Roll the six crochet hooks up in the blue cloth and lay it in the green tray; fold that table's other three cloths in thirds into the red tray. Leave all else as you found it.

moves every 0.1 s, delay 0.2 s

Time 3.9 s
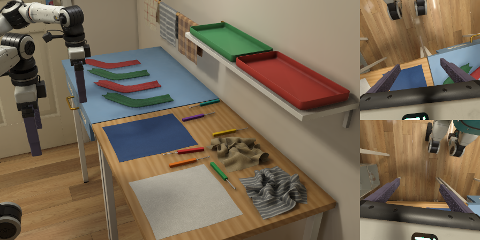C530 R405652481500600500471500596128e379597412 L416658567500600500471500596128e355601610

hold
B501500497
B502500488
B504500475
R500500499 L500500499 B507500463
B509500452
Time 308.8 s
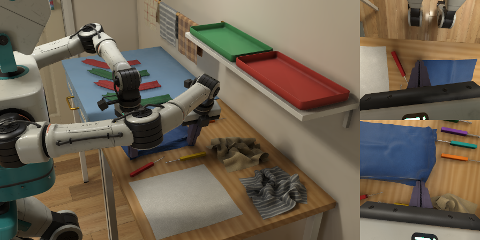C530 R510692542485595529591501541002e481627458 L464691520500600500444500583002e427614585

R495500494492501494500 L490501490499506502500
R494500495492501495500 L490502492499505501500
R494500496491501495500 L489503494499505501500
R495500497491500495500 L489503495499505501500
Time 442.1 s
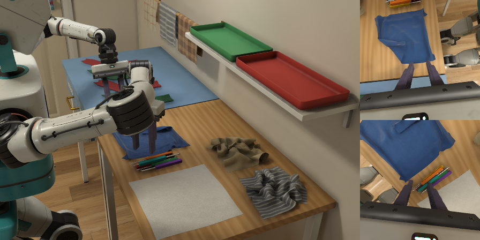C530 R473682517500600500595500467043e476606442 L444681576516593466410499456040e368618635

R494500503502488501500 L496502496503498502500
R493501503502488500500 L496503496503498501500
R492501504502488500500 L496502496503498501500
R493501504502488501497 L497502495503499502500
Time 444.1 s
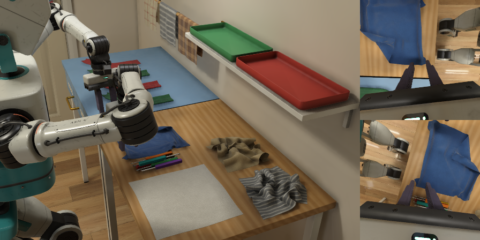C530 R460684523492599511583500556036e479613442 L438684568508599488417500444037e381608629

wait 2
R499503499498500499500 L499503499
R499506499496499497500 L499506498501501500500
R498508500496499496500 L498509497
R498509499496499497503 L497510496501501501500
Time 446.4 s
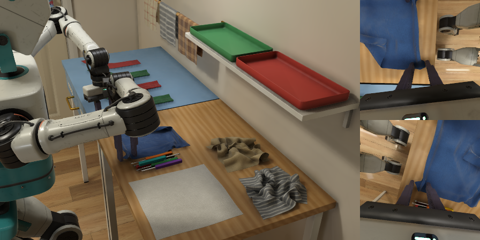C530 R459694523500600501582499557039e479614451 L437694566507599490416500446037e385611629

R501504500499499501490 L502502501500500501490
R502504501
R501504500500500501496 L502503501500500500490
R502504501 L501503501500500500497
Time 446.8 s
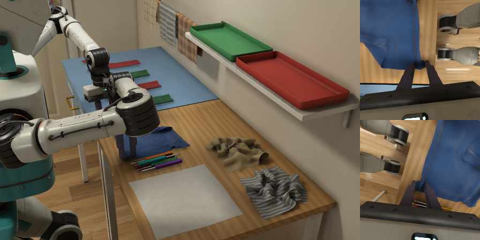C530 R459694523501600500582499557028e479614452 L437694566507599490416500446027e385611629

R502504500499500501496 L502503501499500501495
R502504501 L502503501499500501500
R502504500500500501496 L502503502500500500496
R502505501 L502503502
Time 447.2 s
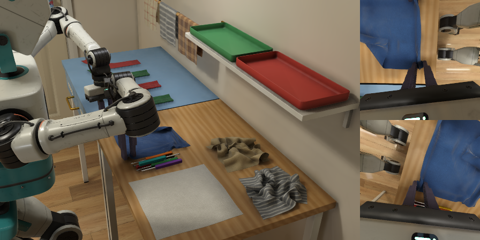C530 R460694524500600500582499557020e479614452 L438694566507599490416500446020e385611629

R502505500499500500496 L502503501500500501496
R502505501499500500500 L502503502
R502505500500500501497 L502503502499500500497
R503505500
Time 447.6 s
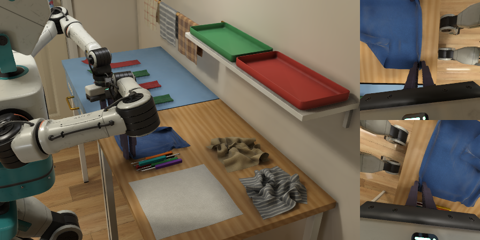C530 R461694524501600500582499557012e479614452 L439694567507599490416500446012e386611628

R502505500499500501497 L502503501500500500497
R502505501499500500500 L503503502
R502505501
L502503501
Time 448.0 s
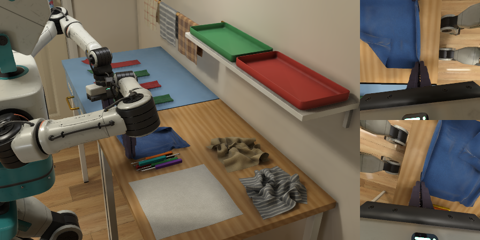C530 R461694524500600500582500557003e479614452 L439694567507599490416501446002e385612629

R502505501
L502504501
R502505500
L501503501
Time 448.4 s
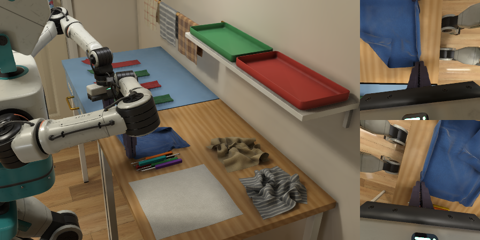C530 R462694525500600500582499557003e479615453 L440694567507599490416501446002e386612629

hold
hold
R502499499502502501500 L502498502500501500500
R502492499504504501500 L503492503500503499500
R502485500505504500495 L504486502499504499500
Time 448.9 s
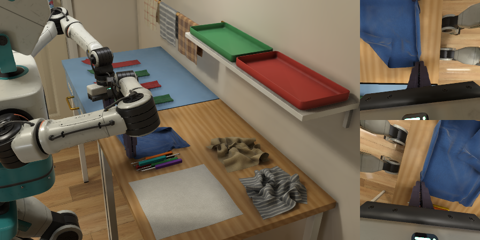C530 R462694525500600501583499556003e480615451 L440694568507599490415500447002e385612629

R502481500505504500500 L504482503499503498500
R503480500505503499500 L505481503501502497500
R503480500504502497500 L505480503502502496500
R504479501503501496500 L505479503502502496500
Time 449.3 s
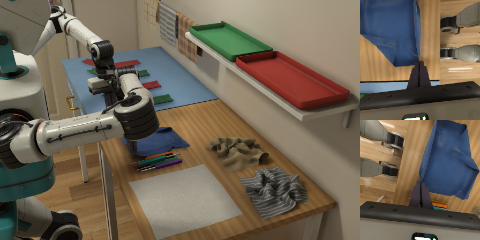C530 R463686525500600509586495551002e479612445 L442686569510599489413503451002e383610629

R505478502503501496500 L506479503502501495500
R505478501503502497500 L506479503502501495500
R505478501504502497500 L506477503502502496500e493489499
R505477501504502496500 L506477504502501496500
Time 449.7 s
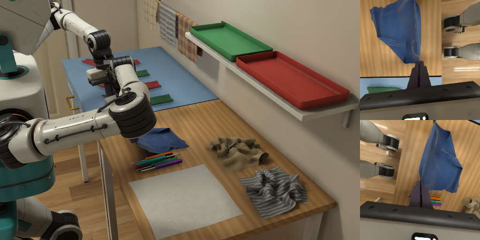C530 R465677525506599514587488548002e477608442 L444677570517598492412511453002e380607629

R505477501503502496500 L506478503502501495500
R505477501503501497500e494488493 L505478503502502495500
R505478501504501497500 L504477503502502496500
R504478501504502496500 L504477502502501496500
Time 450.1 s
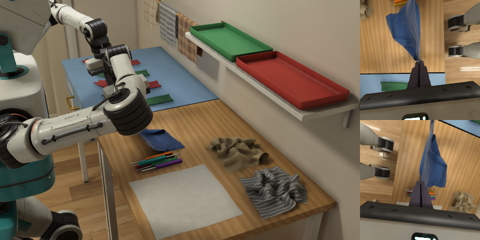C530 R467666526512597520587480545002e475604439 L447666572524597494412519456002e377603628

R502478500503502496500 L503478502502501495500
R500478500503501496500 L500478502502501495500
R499478499502501496500 L498478500502501495500
R498478498502501496500 L497478499503501496500e492490497
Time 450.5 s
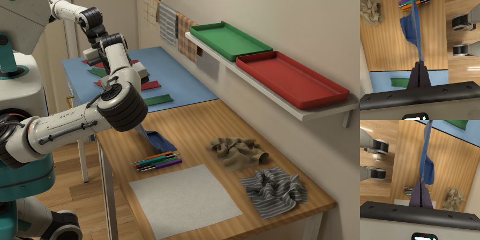C530 R468656526518595526586473542002e473600436 L448656572531595496413526458002e375600628

R497478498502501496500 L496478499503501496500e492489496
R496478498502501495500 L496478499503501496500e492491497
R496479498502501495500 L495479499502501496500e492493498
R496479497502501496500 L495479499502500495500
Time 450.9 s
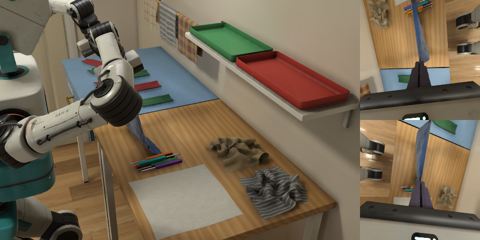C530 R467646526524593529585466540002e470595435 L447646572537593500414534461002e371596626

R495479497502501496500 L495479499503500495500
R495480497501501496500 L495480499503501496500
R495481498501501496500 L495481498502501496500
R494483497501501496500 L494483498502500496500
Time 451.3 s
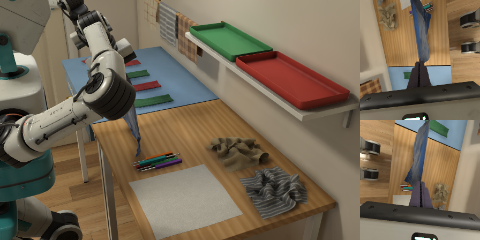C530 R465637525530590531583459537002e467591433 L444637571544590502417541463002e368593625

R493484496501500496500 L492484497502500497500
R492485496501500497500e492491495 L491485497501500498500
R492486496501500497500e491490495 L492486497501500498500
R493488497501500497500 L493488498501500498500
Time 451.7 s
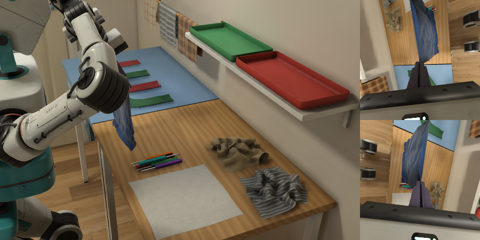C530 R462630523535588533581454536002e464587432 L441629569548588504419546464002e365591624

R494491497501500498500 L494491498501500498500
L497495499501500498500
R500499499
hold
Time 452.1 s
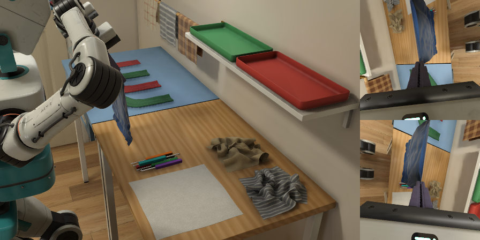C530 R459626522538586535579451535002e461585431 L439625568551586505420550465002e363590624

hold
hold
hold
hold
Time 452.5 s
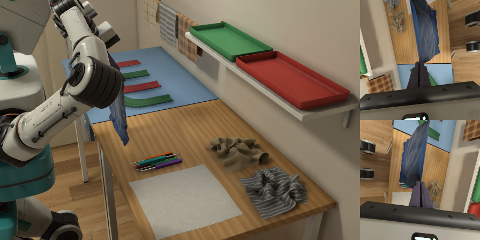C530 R459625522538586535580451535002e461585431 L439625568551586505421550465002e363590624

hold
hold
R500506500 L500507500500500501500
R500513500499501501500 L499513500500500502500
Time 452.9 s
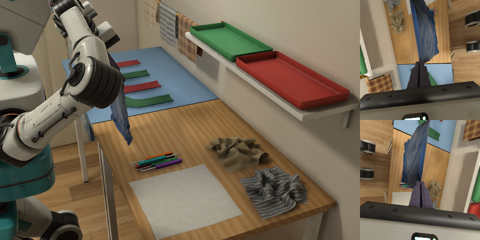C530 R459625522538586535580451535002e461585431 L439625568551586505421550465002e363590624

R500518500 L499518501499500502500e499504503
R499520501499500502500 L499520501499500502500e499505503
R499520501499500502500 L499521500499500502500e501506503
R501521500499500502500 L500521501499500503500
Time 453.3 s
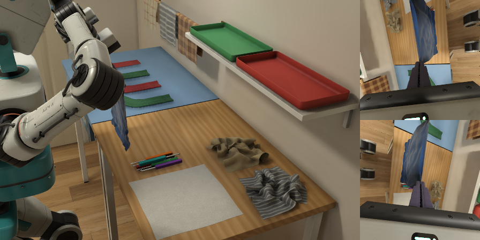C530 R459632522537587533581453535002e463586432 L438632568549587505419547465002e363591625

R504519502499500502500 L503519502499500503500
R507517503498500503500 L507517503499500503500
R510516504498500504500 L510517505499500504500
R512516505499500504500 L512516505498500504500
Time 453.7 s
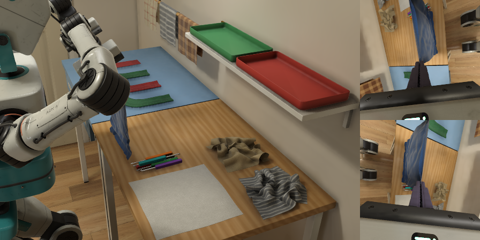C530 R460641523533589531582456536002e466590433 L440641569545589503417543464002e365594626

R513515505499500503500 L513515505498500503500
R514515505498500503500 L513515506499500503500
R514516506498500504500 L514515507499500504500
R515515506499501504500 L514515506499500504500
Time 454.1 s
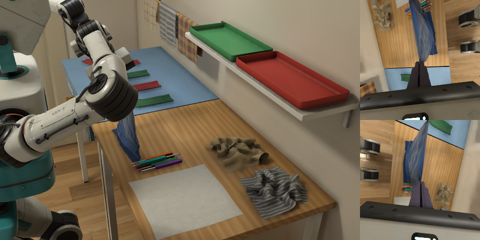C530 R466648526528592529585462538002e469595435 L445648572540592501415537463002e370597627

R514515505499500503500 L514515506499499503500e508503500
R513514505499500503500 L513515506498500503500
R513514505499500503500e504506504 L512514506498500503500
R514515505498500503500 L513514506499500503500
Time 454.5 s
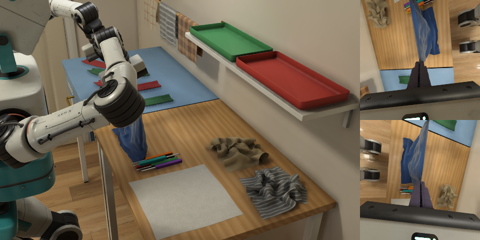C530 R472654528523594527587468538002e472599437 L451655574534594498413531462002e375599627

R514514505499500503500 L513514506499500503500
R514514506499500503500 L513515506499500503500
R514514506499500503500 L513514506499500503500
R514514505498500503500 L514514506499500503500
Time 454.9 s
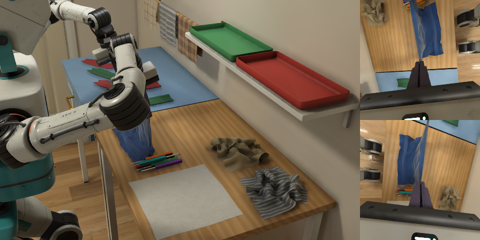C530 R478661531518595525588474539002e475603440 L457661577530595496411526461002e380602627

R514514505498501503500 L514514506499500503500
R514514505499501502500 L513515507499499503500
R514515505499500503500 L513515507499499503500
R514516506499500504500 L514515506499500503500
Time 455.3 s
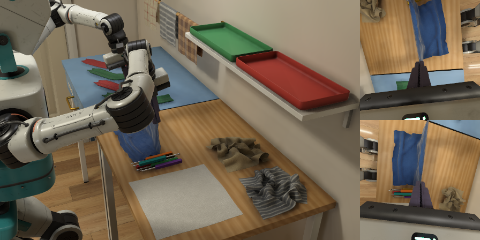C530 R484667534513597522590479539002e477607443 L463668580525597494410520460002e385605626

R515516506498500503500 L515516507499500503500
R516516506498500503500 L515516507498500503500
R515516506499500503500 L515516507498500504500
R515516506499500503500 L515516507499500504500e514504493
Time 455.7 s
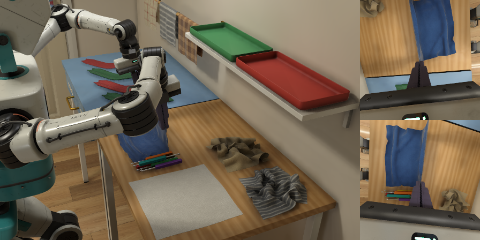C530 R491674537508598520590485540002e479611448 L470675582520598492409515460002e391609625

R516515506498500503500 L514516506499500503500
R515515505498500504500 L514515506499500503500
R514515505499500504500 L514515507499500503500
R514513505499501503500 L513513506499500503500
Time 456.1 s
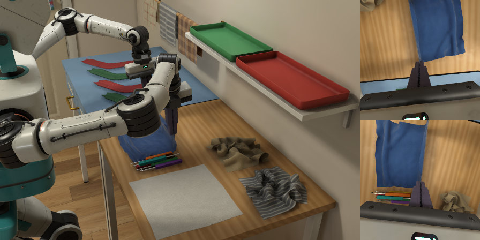C530 R497681539502598517591491540002e480616454 L476682585514598489409508460002e398612622

R512512505499501502500 L511512506499500503500
R511511504499500501500 L510511505
R510510503499500501500 L510510504500500501500
R510510503499500501500 L510510505500500501500
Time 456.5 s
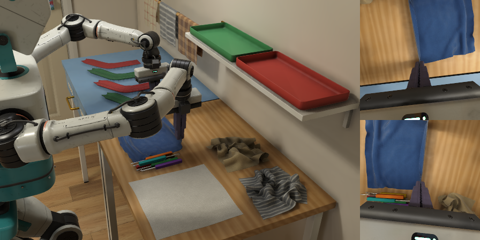C530 R502687542498599516591496540002e480620460 L482687588509599487408504460002e404616619

R509510504499500501500 L509510505500500501500
R509508503499500501500 L508509504500500502500
R507507502500500501500 L506507503
R506506501500500501500 L505506502499499501500
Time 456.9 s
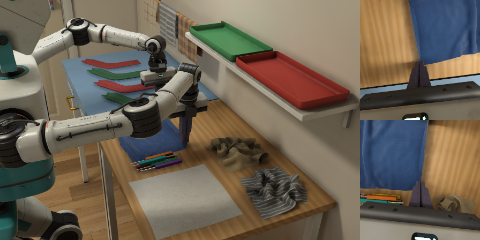C530 R506691543495599515591498540002e480623464 L486692589507599486408501460002e408619616

R503503501 L503503502
hold
hold
hold
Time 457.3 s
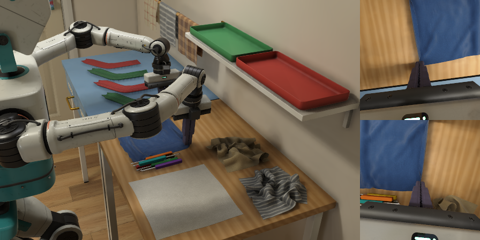C530 R508693544494599515591499540002e480625466 L487693590506599485409499459002e410621615

R501499500500501500510
R500499500500500500507
R500500500499500501515
R500500500
R499500501500500500514 L500500500501501500500
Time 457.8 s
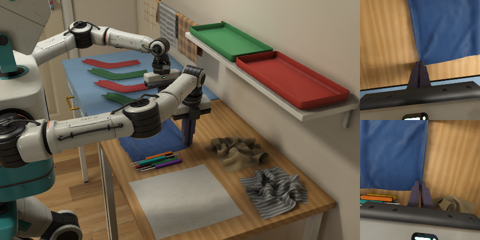C530 R508693544494599514592500540012e480625466 L487693590506599486409500459002e409621615

R498499501
R499498500500500500519 L501499499500500500500
R500495500
R500490500
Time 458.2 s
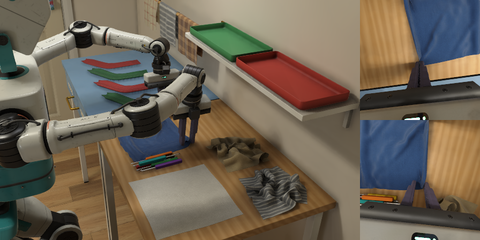C530 R507693544494599514592500540027e480625466 L487693590506599486408500460002e410620615

R500486499
R501485499
R501486498
R500488498500501500504
